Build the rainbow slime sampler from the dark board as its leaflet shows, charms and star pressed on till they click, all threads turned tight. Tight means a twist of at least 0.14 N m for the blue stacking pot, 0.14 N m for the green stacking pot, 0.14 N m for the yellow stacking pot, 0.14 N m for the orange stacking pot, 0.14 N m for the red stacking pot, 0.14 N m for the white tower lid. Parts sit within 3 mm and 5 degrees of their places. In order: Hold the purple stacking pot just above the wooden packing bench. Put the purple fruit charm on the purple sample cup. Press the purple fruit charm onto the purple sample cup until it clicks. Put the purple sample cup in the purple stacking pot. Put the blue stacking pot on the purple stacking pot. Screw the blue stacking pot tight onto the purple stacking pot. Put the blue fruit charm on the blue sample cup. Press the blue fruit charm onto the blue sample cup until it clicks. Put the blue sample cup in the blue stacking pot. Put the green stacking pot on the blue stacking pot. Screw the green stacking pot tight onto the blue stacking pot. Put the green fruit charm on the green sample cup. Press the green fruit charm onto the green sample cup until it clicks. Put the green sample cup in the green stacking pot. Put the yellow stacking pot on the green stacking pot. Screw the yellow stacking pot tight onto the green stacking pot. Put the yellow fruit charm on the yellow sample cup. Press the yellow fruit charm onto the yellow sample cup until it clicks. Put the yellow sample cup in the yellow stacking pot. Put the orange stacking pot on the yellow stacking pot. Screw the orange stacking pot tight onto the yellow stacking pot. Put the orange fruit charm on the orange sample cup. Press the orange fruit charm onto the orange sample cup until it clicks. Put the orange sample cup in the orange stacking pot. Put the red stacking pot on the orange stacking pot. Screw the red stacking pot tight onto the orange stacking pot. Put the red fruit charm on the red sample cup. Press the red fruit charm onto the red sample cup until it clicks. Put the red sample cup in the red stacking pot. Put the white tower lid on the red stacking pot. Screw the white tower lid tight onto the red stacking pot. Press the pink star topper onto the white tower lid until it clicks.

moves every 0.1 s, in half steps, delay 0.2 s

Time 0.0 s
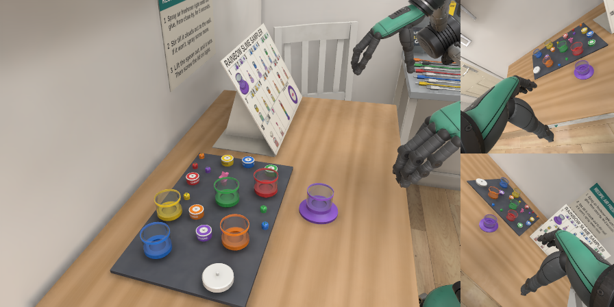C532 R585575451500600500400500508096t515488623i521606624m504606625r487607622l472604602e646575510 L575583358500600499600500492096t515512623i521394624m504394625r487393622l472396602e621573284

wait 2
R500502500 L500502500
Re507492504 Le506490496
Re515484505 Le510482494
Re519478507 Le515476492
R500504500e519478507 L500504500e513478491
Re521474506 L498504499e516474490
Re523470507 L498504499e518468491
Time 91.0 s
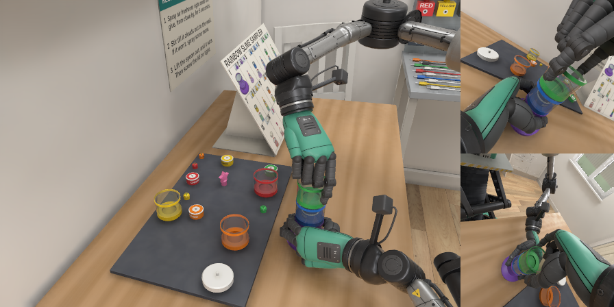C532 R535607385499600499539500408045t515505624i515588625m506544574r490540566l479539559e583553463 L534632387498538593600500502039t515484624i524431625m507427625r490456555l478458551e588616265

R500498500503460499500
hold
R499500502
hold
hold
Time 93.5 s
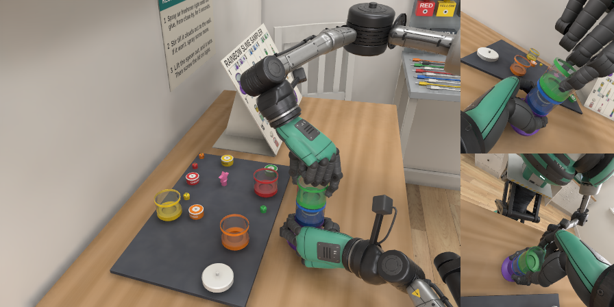C532 R534607385500600500577500436033t515513624i515578625m506544566r490540558l479540553e574553454 L534632387498538593600500502039t515484624i524431625m507427625r490456555l478458551e588615265

R502502501497606501500m500501498r500501499l500501499e575490564
R502502501497610501500
R503502499497604501500
R501502498497596501500r499502499e551480528
R501502498500592500500
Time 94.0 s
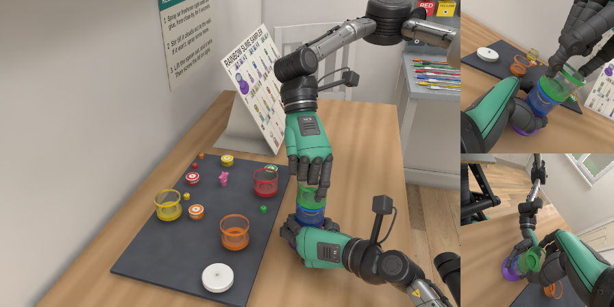C532 R534607385500600500503500400033t515514624i515578625m506545562r490542556l478542551e589552468 L534632387498538593600500502039t515484624i524431625m507427625r490456555l478458551e588615265

R501502498500588500500
R503502499499586502500
R502502501499588502500
R500502500500592500500
R500502500502596501500
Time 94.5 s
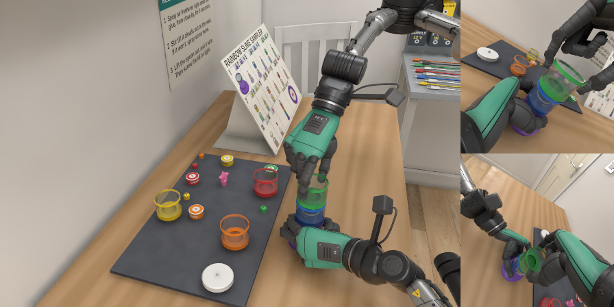C532 R534607385500600500435500424033t514514624i515578625m506545562r490543556l478542551e598547472 L534632387498538593600500502039t515484624i524431625m507427625r490456555l478458551e588616265

R501502498502602501500
R500502500501608503500
R500500500502610501500e414474422
R500500500502610501500
R500500500502608501500e426484405
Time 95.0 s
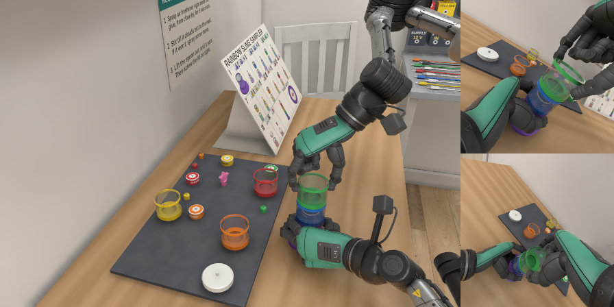C532 R535607385500600499401500510033t515514624i515579625m506545562r490543556l478542551e586543463 L534632387498538593600500502039t515484624i524431625m507427625r490456555l478458551e588616265

R501502498503608499500e441468404 Le498502499
R501502498503608499500e461438398
R501500498503602499500e477432402
R500500500503590499500e488448420
R500500500503566499500t505519497e492472445
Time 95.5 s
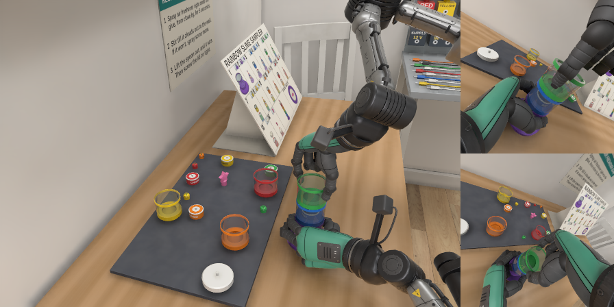C532 R534607385500600499452501588033t514514624i515579625m506545562r490543556l478542551e570534440 L534632387498538593600500502039t515484624i524431625m507427625r490456555l478458551e588615265

R502500501501534498500
Rt509519497
R502500501500502500500
R500500500t511520497
Rt506511500i500489499
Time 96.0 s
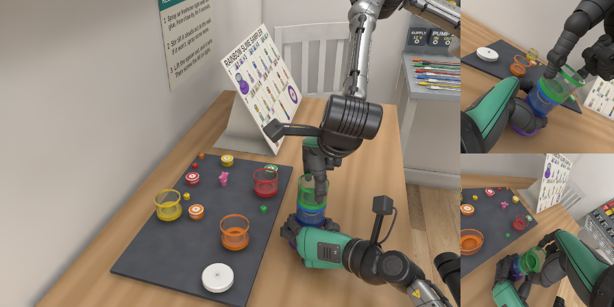C532 R535607385501600500498500600033t510514624i516578625m506545562r490543556l478542551e569527429 L534632387498537593600500502039t514484624i524432625m507427625r490456555l478458551e588615265

Rt500501500i500499500
Rt499499500i500501500
Rt499499500i500501500
Rt500498500i500502500
Rt500498500i500502500
